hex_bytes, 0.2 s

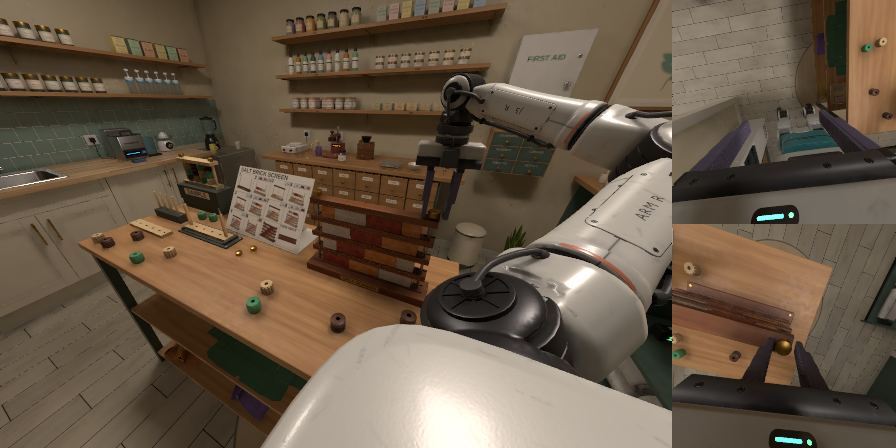R 246 243 504, 0 100 0, 95 0 -33, 40. L -299 35 -33, 0 100 0, 45 0 89, 128. Base. Head -63 29. Camera 527, 0 48 88, 100 0 0

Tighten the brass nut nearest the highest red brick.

8008008008008007F7FFF800800800800800800000800800800800800
